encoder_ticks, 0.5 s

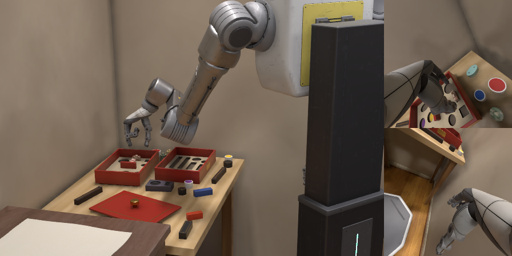R joints -38 26 -30 122 -1 -47 9, 224 -246 766, -12 -6 -99, 93 35 -13, 104, tips 9 -10 133, 25 112 135, 7 113 135, -11 113 131. L joints 29 13 -24 77 -9 -89 69, 679 271 887, -10 2 -100, -72 -70 5, 33, tips 13 -16 134, 17 -84 136, 6 -47 79, -11 -44 70. Torso joints 882. Base. Camera -1106 1040 1519, 83 -47 -29, -50 -87 -2
1612,2342,1711,3439,2031,1508,2147,104,9,-10,133,25,112,135,7,113,135,-11,113,131,2373,2202,1771,2920,1941,1033,2833,33,13,-16,134,17,-84,136,6,-47,79,-11,-44,70,882,0,0,2048

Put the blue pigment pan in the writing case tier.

1612,2342,1711,3439,2032,1507,2147,104,9,-10,133,25,112,135,7,113,135,-11,113,131,2340,2225,1705,2962,1987,1232,2698,33,13,-16,134,17,-85,136,7,-47,80,-11,-43,71,882,0,0,2048
